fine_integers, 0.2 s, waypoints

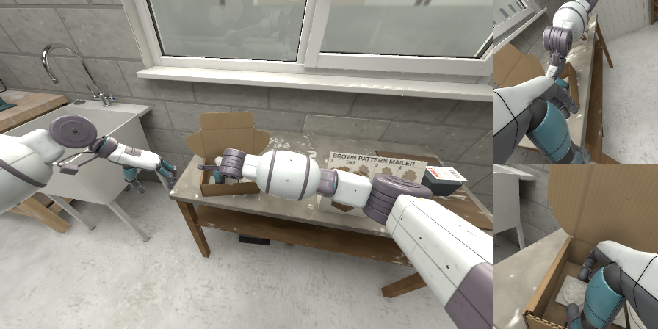R 748 93 782, 1 30 -95, 100 -2 0, 32, tips 24 21 137, 25 91 135, 9 55 79. L 628 278 906, -1 0 -100, -24 97 1, 70, tips 21 -13 153, 30 -104 155, 6 -104 155. Base. Head -4 43. Camera 230 -6 1359, 73 -5 -68, -7 -100 0
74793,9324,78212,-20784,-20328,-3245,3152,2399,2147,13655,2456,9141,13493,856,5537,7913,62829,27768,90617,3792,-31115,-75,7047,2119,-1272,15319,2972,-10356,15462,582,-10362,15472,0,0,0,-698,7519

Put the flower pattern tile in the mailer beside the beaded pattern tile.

74799,9313,78095,-20797,-20331,-3263,1621,2398,2912,13502,2545,8411,13268,852,5540,7988,62845,27766,90614,3791,-31114,-73,7041,2086,-1274,15302,2971,-10367,15463,581,-10360,15476,-4,13,-2,-700,7519
